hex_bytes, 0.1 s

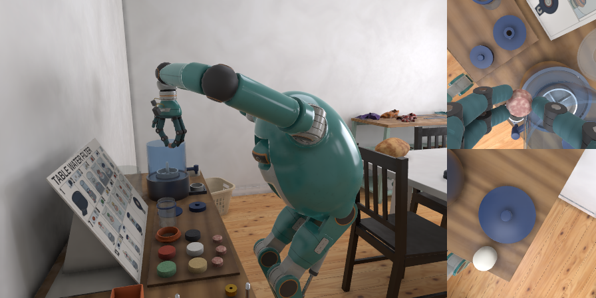R -279 215 1349, -12 99 -12, -69 0 73, 126, tips 0 -94 133, 12 93 135, -12 93 134. L -187 204 984, 1 100 -1, -90 1 44, 19, tips 0 18 145, 12 -17 146, -12 -18 146. Base. Camera 438, 0 23 97, 100 2 0

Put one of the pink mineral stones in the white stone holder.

80080080080080080000080080080080080080080080080077F8E57AE7F37FB81EF78800800800800800800800800800800800800
